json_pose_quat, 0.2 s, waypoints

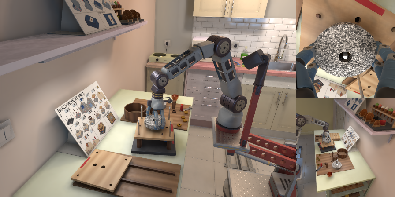R 755 354 138, 6 6 -100, -58 81 1, 104, tips 19 -60 147, 18 60 147, -18 58 147, -18 -62 147. Base. Camera 554 1312 746, 22 -88 -43, -97 -25 1
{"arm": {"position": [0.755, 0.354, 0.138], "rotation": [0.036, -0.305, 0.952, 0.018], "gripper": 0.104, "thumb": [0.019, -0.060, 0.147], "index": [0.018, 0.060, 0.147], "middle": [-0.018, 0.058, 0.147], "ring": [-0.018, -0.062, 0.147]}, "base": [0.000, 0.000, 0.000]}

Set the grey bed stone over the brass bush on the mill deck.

{"arm": {"position": [0.755, 0.354, 0.127], "gripper": 0.089, "thumb": [0.019, -0.021, 0.145], "index": [0.020, -0.002, 0.136], "middle": [-0.017, -0.002, 0.135], "ring": [-0.016, 0.001, 0.136]}}
